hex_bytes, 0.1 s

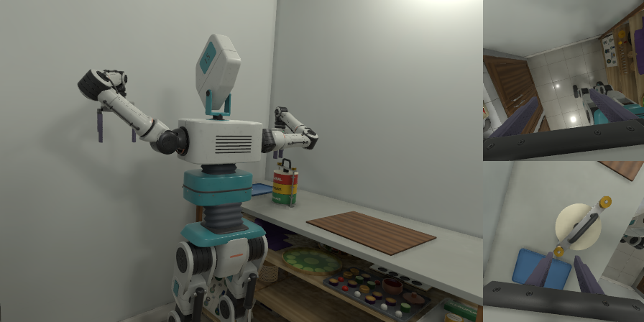R 231 267 2036, 0 100 0, -58 0 -82, 53. L -526 164 1502, 0 100 0, 83 0 56, 128. Base. Camera 527, 1 15 99, 100 -6 0

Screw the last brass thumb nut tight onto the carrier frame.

7F38217E78038047D796B800800800800800800000800800800
